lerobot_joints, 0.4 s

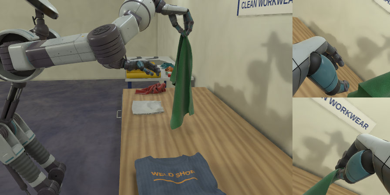R joints 122 33 -69 98 45 -87 62, 854 -69 1363, 39 -1 -92, 92 -7 39, 0, tips 21 48 154, 31 64 155, 6 63 154. L joints 97 61 -84 133 6 -67 160, 720 133 1118, 66 -66 -37, -71 -71 0, 42, tips 22 -26 153, 30 -89 155, 6 -89 154. Torso joints 467. Base. Camera 542 -1377 1417, 8 95 -29, 100 -9 0
{"right_j1.pos": 122.1, "right_j2.pos": 32.6, "right_j3.pos": -69.3, "right_j4.pos": 98.0, "right_j5.pos": 44.8, "right_j6.pos": -87.4, "right_j7.pos": 61.9, "right_grip.pos": 0, "right_thumb_x.pos": 21.4, "right_thumb_y.pos": 48.2, "right_thumb_z.pos": 153.8, "right_index_x.pos": 30.9, "right_index_y.pos": 64.2, "right_index_z.pos": 155.4, "right_middle_x.pos": 5.7, "right_middle_y.pos": 62.9, "right_middle_z.pos": 153.6, "left_j1.pos": 97.3, "left_j2.pos": 60.8, "left_j3.pos": -84.3, "left_j4.pos": 133.3, "left_j5.pos": 5.7, "left_j6.pos": -67.0, "left_j7.pos": 160.4, "left_grip.pos": 36, "left_thumb_x.pos": 21.5, "left_thumb_y.pos": -26.4, "left_thumb_z.pos": 153.1, "left_index_x.pos": 29.6, "left_index_y.pos": -89.3, "left_index_z.pos": 154.7, "left_middle_x.pos": 5.8, "left_middle_y.pos": -89.3, "left_middle_z.pos": 154.5, "t1.pos": 467.0, "forward.pos": 0.0, "left.pos": 0.0, "turn_left.pos": 0.0}

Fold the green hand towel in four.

{"right_j1.pos": 123.4, "right_j2.pos": 29.4, "right_j3.pos": -71.4, "right_j4.pos": 95.3, "right_j5.pos": 41.0, "right_j6.pos": -96.0, "right_j7.pos": 68.2, "right_grip.pos": 0, "right_thumb_x.pos": 24.5, "right_thumb_y.pos": 77.3, "right_thumb_z.pos": 141.6, "right_index_x.pos": 28.5, "right_index_y.pos": 43.2, "right_index_z.pos": 146.1, "right_middle_x.pos": 6.5, "right_middle_y.pos": 55.6, "right_middle_z.pos": 149.8, "left_j1.pos": 95.5, "left_j2.pos": 57.4, "left_j3.pos": -81.5, "left_j4.pos": 133.8, "left_j5.pos": 6.0, "left_j6.pos": -73.4, "left_j7.pos": 159.2, "left_grip.pos": 36, "left_thumb_x.pos": 21.4, "left_thumb_y.pos": -26.3, "left_thumb_z.pos": 153.1, "left_index_x.pos": 29.7, "left_index_y.pos": -90.0, "left_index_z.pos": 154.8, "left_middle_x.pos": 6.1, "left_middle_y.pos": -89.4, "left_middle_z.pos": 154.4, "t1.pos": 465.6, "forward.pos": 0.0, "left.pos": 0.2, "turn_left.pos": 0.0}
